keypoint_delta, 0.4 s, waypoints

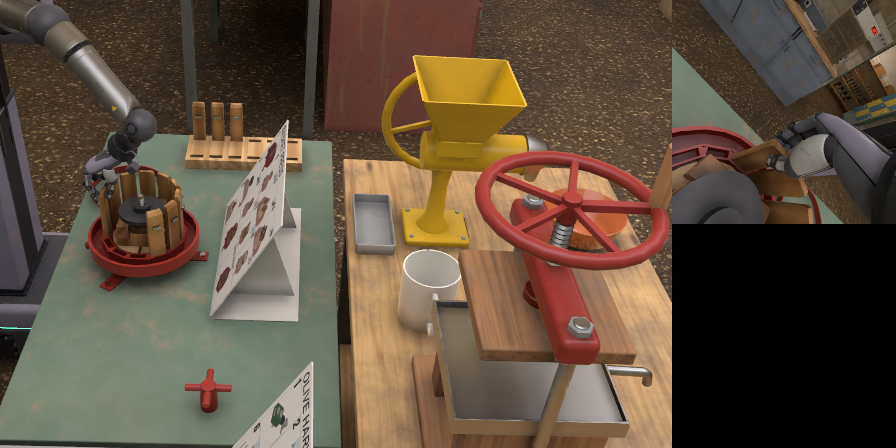R -456 1051 1452, 0 100 1, -100 0 1, 10, tips 13 28 105, 20 50 106, 5 50 105, -8 35 52. Base. Camera 1225, 4 60 80, 100 -6 0

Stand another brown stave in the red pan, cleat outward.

R500500500510500500489500500t500495500i500506500m500505500r500499501 B500500500
